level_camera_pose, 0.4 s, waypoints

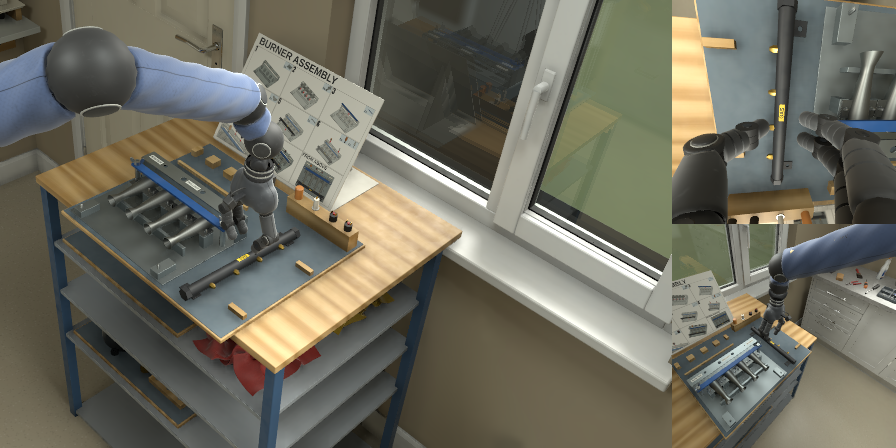R -59 1132 1350, -8 99 7, -72 -11 68, 37, tips 0 -31 176, 15 29 178, -15 29 178. Base. Camera 2131, 7 62 78, 99 -12 0
R485783587492599507428489568037t500500500i500500500m500500500 B500500500

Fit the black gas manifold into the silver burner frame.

R485795588492599508428489568038t500501500i500499500m500499500
